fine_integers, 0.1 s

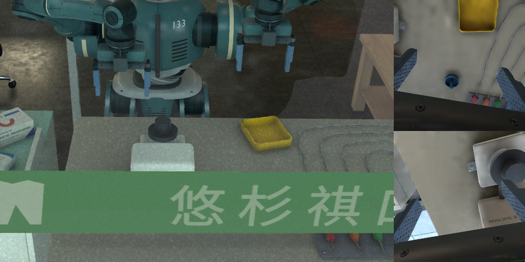R 458 -83 196, 0 0 -100, 0 100 0, 110. L 437 269 261, 0 0 -100, 0 100 0, 110. Base. Camera 1888 26 1032, -83 5 -56, 3 100 4
45804,-8266,19599,-4,-31394,8,11000,43690,26875,26142,0,-31397,27,11000,0,0,0

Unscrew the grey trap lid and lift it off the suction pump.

45673,-8307,19669,-1,-31418,-7,11000,43552,26821,26232,-2,-31419,9,11000,1709,407,50
